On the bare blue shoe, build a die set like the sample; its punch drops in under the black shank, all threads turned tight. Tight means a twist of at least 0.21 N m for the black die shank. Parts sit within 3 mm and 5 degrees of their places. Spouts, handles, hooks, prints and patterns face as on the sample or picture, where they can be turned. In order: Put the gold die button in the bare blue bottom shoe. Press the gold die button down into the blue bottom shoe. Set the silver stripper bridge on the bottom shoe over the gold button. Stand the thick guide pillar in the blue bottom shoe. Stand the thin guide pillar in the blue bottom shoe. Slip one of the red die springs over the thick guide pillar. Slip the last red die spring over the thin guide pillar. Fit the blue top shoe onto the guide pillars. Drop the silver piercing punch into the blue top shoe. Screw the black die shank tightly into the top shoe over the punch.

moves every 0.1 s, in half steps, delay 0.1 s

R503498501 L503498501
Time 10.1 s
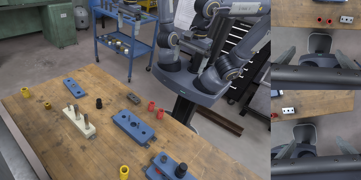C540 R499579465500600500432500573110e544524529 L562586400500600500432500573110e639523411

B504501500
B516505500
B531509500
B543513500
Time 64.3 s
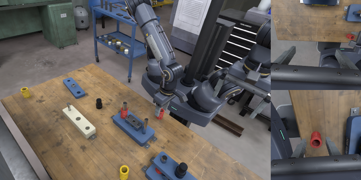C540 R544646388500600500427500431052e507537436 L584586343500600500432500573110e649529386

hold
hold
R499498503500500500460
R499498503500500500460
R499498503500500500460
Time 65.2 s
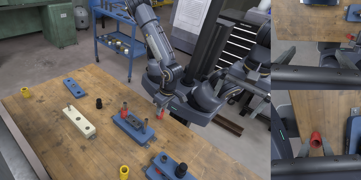C540 R544646388500600500427500431031e507537435 L584586343500600500432500573110e649529386

R499474503
R497450499
R487426487
R478412474
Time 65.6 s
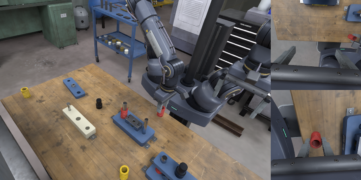C540 R543639387500600500427500431031e507535439 L584586343500600500432500573110e649529386

R465412456
R454424446
R448430435
R444434433498500501500
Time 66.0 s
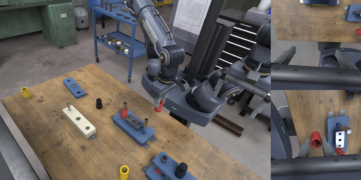C540 R533619375500600500427500431031e505534443 L584586343500600500432500573110e649529386

R443438431
R445448435
R460480452
R478512474
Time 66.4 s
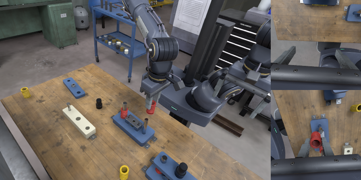C540 R522610361500600500427500431031e504538436 L584586343500600500432500573110e649529386

R492516491
R497506499
hold
hold
R501508502
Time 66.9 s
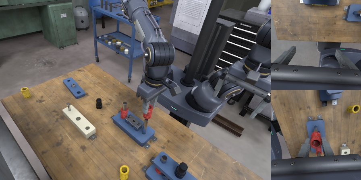C540 R521612360500600499427499431031e503539435 L584586343500600500432500573110e650529386

R501518502
R501522502
R501522502
R500532504
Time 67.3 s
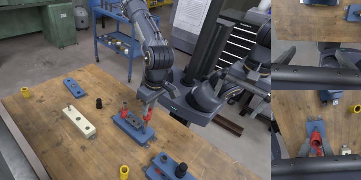C540 R521616359500600499427499431031e503540434 L584586343500600500432500573110e649529386

R500546504
R501558502e485522483
R501564502
R501568502
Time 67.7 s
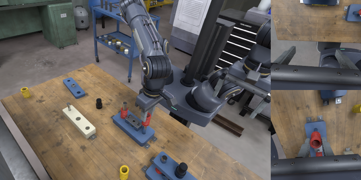C540 R521625360499600500427499431031e501543432 L584586343500600500432500573110e649529386

R499560503
R499544503
R499526503
R502510503
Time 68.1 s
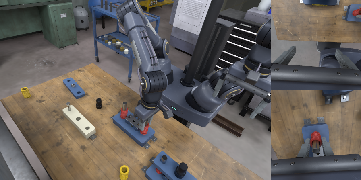C540 R521639359500600499427499431031e499547427 L584586343500600500432500573110e650529386

hold
hold
R502502503500500500540
R502500503500500500540
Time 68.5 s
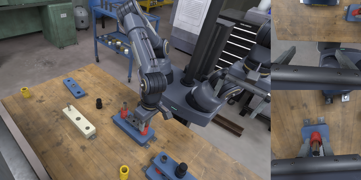C540 R521639359499600499427499432031e499547427 L584586343500600500432500573110e649529386

R502496503500500500540
R501492502500500500535
hold
R499492503
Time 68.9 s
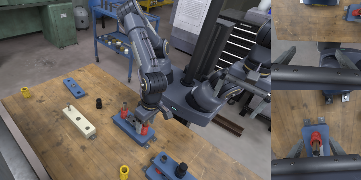C540 R521639359499600500427499432071e500547427 L584586343500600500432500573110e649529386

R498470504
R495444508
R478426522500502500500
R457422537
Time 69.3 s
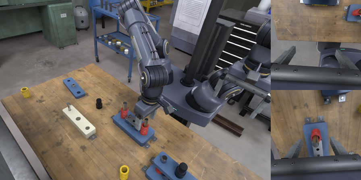C540 R520631360499600499427499432076e500545430 L584586343500600500432500573110e649529386

R438442553
R424466563500502500500
R416486570
R416498570
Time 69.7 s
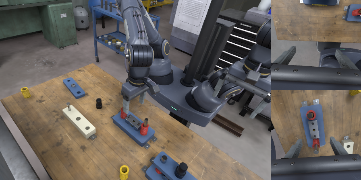C540 R506620372499600499426499433076e497539444 L584586343500600500432500573110e649529386

R416504570500502500500
R416504570
R416504570500502500500e486498559
R416504570
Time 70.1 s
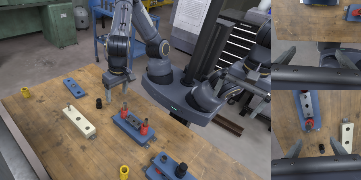C540 R486621388500600499425499434076e493536462 L584586344500600500432500573110e649529386

R416504570
R416504570501502502500
R416504570
R418504569500502500500
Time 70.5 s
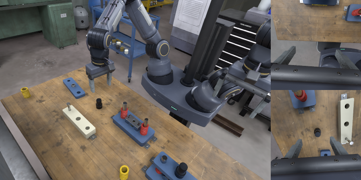C540 R469622401500600499425499434076e492536470 L584586344500600500432500573110e649529386

R417504568
R416504570500502500500
R419504568
R418506569501502502500
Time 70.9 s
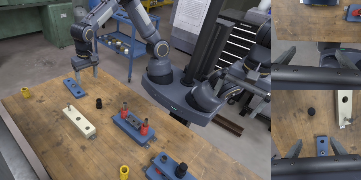C540 R451623416500600499424500435076e491537477 L584586344500600500432500573110e649529386

R418514566501502502500
R420526565
R433548556500502500500
R447566545e462538511
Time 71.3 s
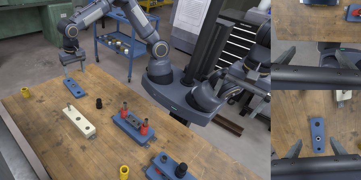C540 R433628430500600499423500436076e487541481 L584586344500600500432500573110e649529386

R471568526501502502500e467534508
R488560512e477526500
R499536503
hold
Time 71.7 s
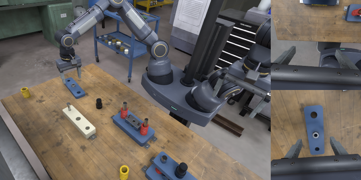C540 R427642435500600500422500437076e480548482 L584586344500600500432500573110e649529386

hold
hold
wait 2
R504498500
hold
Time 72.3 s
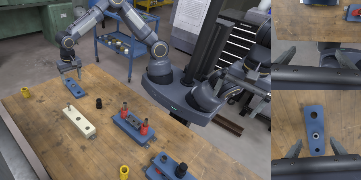C540 R428642435500600500422500437076e480548482 L584586344500600500432500573110e649529386

hold
hold
R502514496
R503528494
R502540496
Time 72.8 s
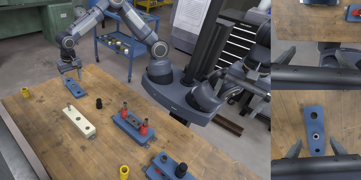C540 R428644434500600500422500437076e479550481 L584586344500600500432500573110e649529386

R502542499
R504538502
R504530502
R503518501
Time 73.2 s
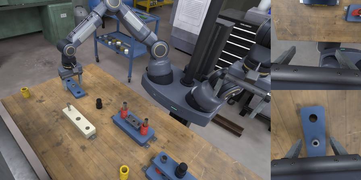C540 R428652434500600500422500437076e476552480 L584586344500600500432500573110e649529386

hold
hold
R501496502500500500460
R501496502500500500460
R500498500498500501460
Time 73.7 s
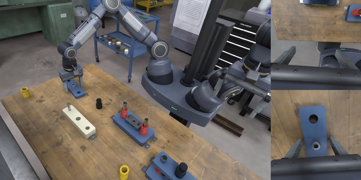C540 R428654434500600500422500437076e475553480 L584586344500600500432500573110e649529386

hold
R503498501500500500460
R503498501500500500460
R503494501500502500490
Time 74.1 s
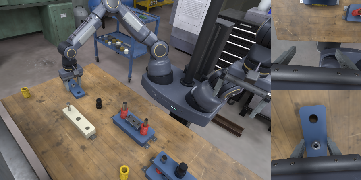C540 R428654434500600499422499437056e476553480 L584586344500600500432500573110e649529386

R504474500500514500490
R510450494500528500490
R526428478500546500500
R546418464500560500500
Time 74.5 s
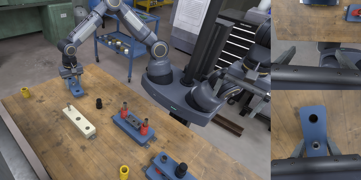C540 R431647432500600500411500455056e479549479 L583585344500600500432500573110e650529386

R561428455501566502500
R567442449499568503500
R571456447500568500500
R567458449499566498500
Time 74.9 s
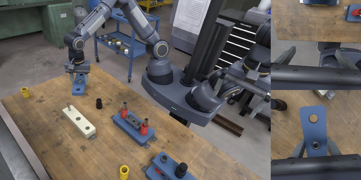C540 R442637423499600500400499497056e486541476 L584585344500600500432500573110e650529386

R572458444499568498500
R571458447500568500500
R573460446500566500500
R572460449500568500500
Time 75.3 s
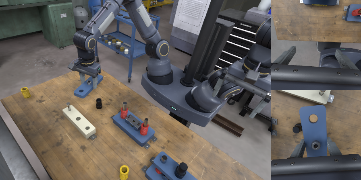C540 R457630411500600501411499546056e493535471 L584586344500600500432500573110e650529386

R571460447498568501500
R571462447498566501500
R569462448500566500500
R569460448499568498500
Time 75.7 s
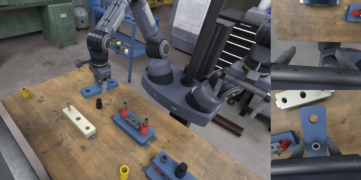C540 R472623400499600501446499584056e500531466 L584586344500600500432500573110e650529386

R570460450499566498500
R570462450500566500500
R573460446500568500500
R569462448500566500500e520496467
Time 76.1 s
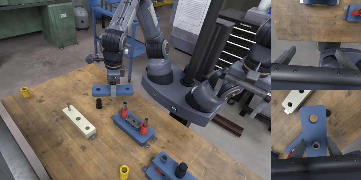C540 R487617388500600501494499600056e505529459 L584586344500600500432500573110e650529386

R570464450498566501500
R572470449497566499500
R572488449499566498500
R565508453500564500500
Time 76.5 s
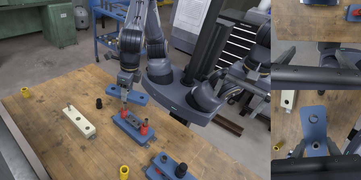C540 R505612375500600501549499587056e513528448 L584586344500600500432500573110e650529386

R541532471500548500500
R517542490500532500500
R501528502500516500500
hold
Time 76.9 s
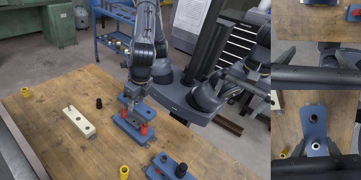C540 R510621370500600502570499572056e515530441 L584586343500600500432500573110e650529386

hold
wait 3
R500492504
hold
hold
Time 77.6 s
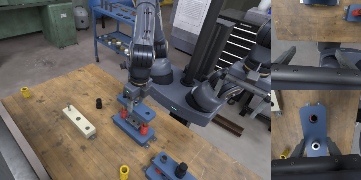C540 R510621371500600501570499572056e515530442 L584586343500600500432500573110e650529386

hold
R501500502
R503508501
R501512502
R501510502
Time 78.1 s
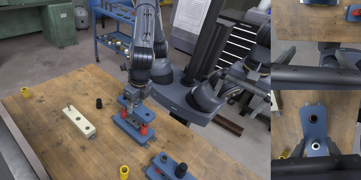C540 R510624370500600501570499572056e515531440 L584586343500600500432500573110e650529386

R500512504
R502514503
R499520503
R499522503
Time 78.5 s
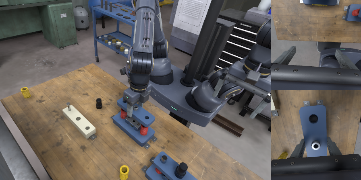C540 R510628370500600501570499572056e515531439 L584586343500600500432500573110e650529386

R499520503
R499516503
R500514504
R500508504
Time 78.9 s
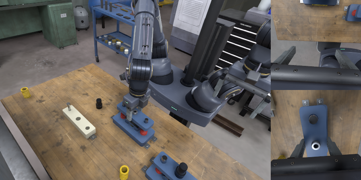C540 R510634370500600501570499572056e514533436 L584586343500600500432500573110e650529386

R499500503
hold
hold
hold
R499504503498500501514
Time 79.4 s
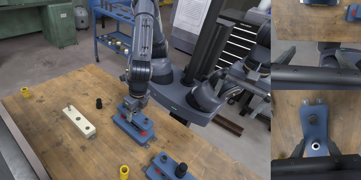C540 R510635370500600501570499572056e514533435 L584586343500600500432500573110e649529386

R499500503
R499496503500500500500
R499494503
hold
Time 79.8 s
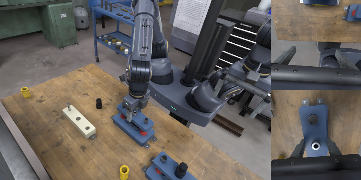C540 R510634370501600501570499572067e514533436 L584586343500600500432500573110e649529386

R502492503
R502470503
R496446505500496500500
R469434511500484500500
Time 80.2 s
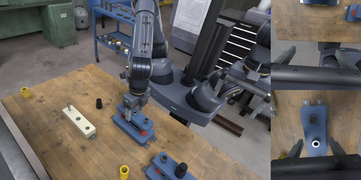C540 R510630370500600501570499572070e514532437 L584586343500600500432500573110e649529386

R440438517500472500500
R414458520500466500500
R402476523500464500500
R400490527500464500500e454516520
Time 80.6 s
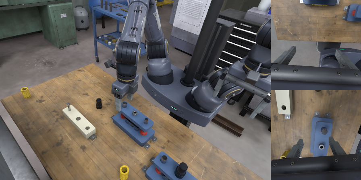C540 R493619374500600501550499586070e509532445 L584586343500600500432500573110e649529386

R395496527500464500500
R395498527500464500500
R399498525500464500500
R400498527499464503500
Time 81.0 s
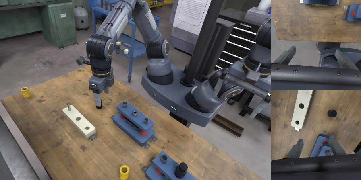C540 R473619379501600501529499596070e501535447 L584586344500600500432500573110e649529386

R397500526499466503500
R399502525500466500500
R397508526500464500500
R405524523500464500500
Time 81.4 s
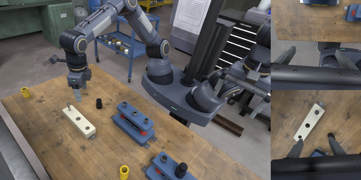C540 R448619384500600501500499600070e490543448 L584586344500600500432500573110e650529386

R417540521501466502500
R445552514499472503500
R476550507498480501500
R495532503500488500500
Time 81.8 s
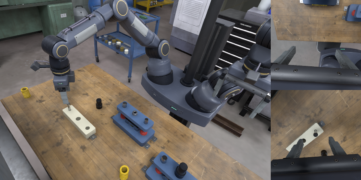C540 R436628387500600501480499598070e484549447 L584586344500600500432500573110e650529386

hold
R503500501
hold
R503500501500500500466
R504514500
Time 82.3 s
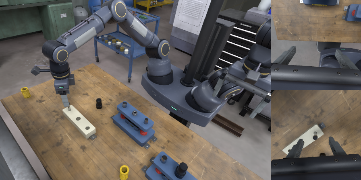C540 R436631387500600501477499597070e482551446 L584586344500600500432500573110e650529386

R506528499
R504532500
R501528502
R501516502
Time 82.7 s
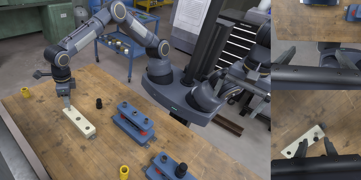C540 R436636387500600501477499597037e482552445 L584586344500600500432500573110e650529386

R501504502
hold
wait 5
R503498501498500501464
hold
